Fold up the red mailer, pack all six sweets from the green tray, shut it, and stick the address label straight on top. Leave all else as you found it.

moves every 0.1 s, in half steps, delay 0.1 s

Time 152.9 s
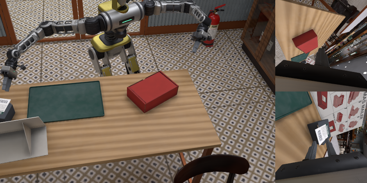C546 R328816550490551415494414449030e370779660 L604785622467556424536433435000e607771732

R498538456
R496520468
R498506484
hold
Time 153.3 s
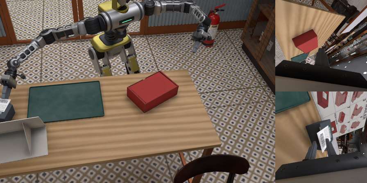C546 R328823541491547412495412453030e372789650 L604785622467555424536433435000e607771732

hold
R500500500498500500470
hold
hold
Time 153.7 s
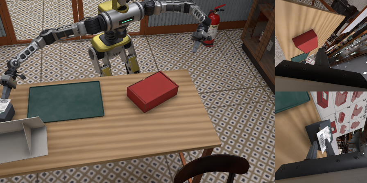C546 R328823541491546412495411454009e372789650 L604785622467555424536433435000e607771732

hold
R498516502
hold
R498514502
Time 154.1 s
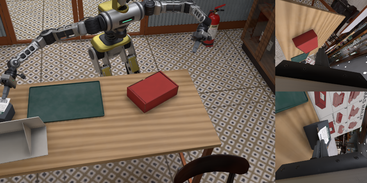C546 R328821541490544411495410456001e372789650 L604786622467555424536433436000e607771732

R498502502
R498488500
R500472498
R499452496
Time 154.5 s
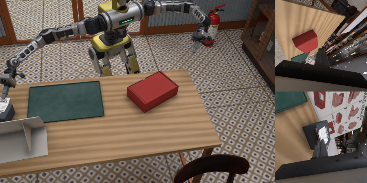C546 R328819541490546411495411455000e372788650 L604786621467556424536433435000e607771732

R499440490
R500432486
R499424496502500500500
R501422504 L500500500
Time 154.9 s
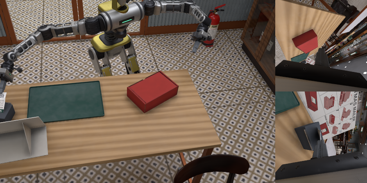C546 R327806539490547412495412454000e370780649 L604785621467556424536433435000e607771732

R501450504
R500484502
hold
R500500500
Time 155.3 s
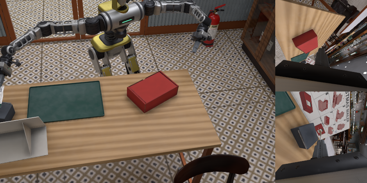C546 R327797540491547412495412453000e369774650 L604785621467556424536433435000e607771732

R508500501
R549500501500492502500e499500524
R593500503502486502500e497490537
R615500502502484500500e499480536 Le502496500
